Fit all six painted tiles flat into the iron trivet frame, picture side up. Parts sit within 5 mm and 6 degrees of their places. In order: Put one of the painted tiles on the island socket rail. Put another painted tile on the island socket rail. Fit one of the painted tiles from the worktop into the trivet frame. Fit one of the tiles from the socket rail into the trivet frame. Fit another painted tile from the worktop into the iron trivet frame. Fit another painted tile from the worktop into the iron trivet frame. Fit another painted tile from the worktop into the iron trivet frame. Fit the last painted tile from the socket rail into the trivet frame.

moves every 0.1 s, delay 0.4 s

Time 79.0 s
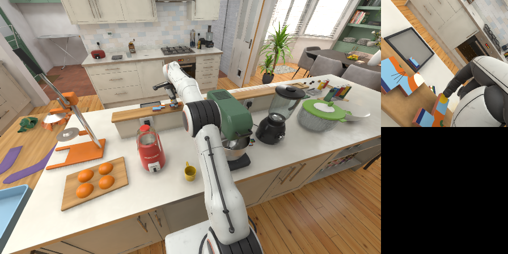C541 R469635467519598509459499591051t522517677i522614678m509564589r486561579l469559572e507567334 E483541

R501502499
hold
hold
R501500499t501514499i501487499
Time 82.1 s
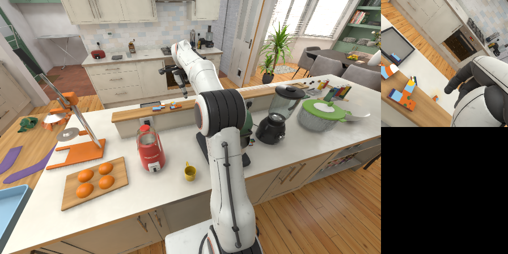C541 R488606453518598511470495595065t522507677i522626678m509561606r486557594l470555585e516550315 E483541

R543473478501497501500
R546476479501493501500
R548479479501491501500
R550483481502490502500
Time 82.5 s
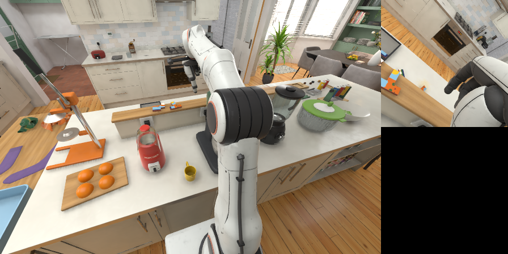C541 R504591444518598512478492597065t522507677i522626678m509561606r486557594l470555585e522542303 E483541

R550487482502490502500
R552492481502490502500
R551497481501490502500
R551503480501491502500
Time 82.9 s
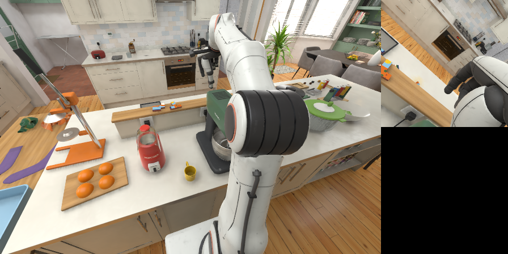C541 R523581435514598516470489595065t522507677i522626678m509561606r486557594l470555585e528539293 E483541

R550509479501493502500
R548516478501497501500
R545521477501502501500
R540527477501505501500
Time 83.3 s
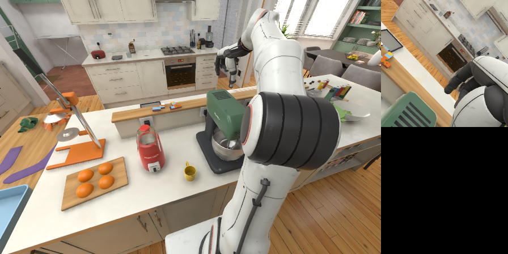C541 R545577428508597522456484588065t522507677i522626678m509561606r486557594l470555585e533537288 E483541

R538532478501505501500
R536536479501505501500
R534538480500505501500
R530539481500505501500
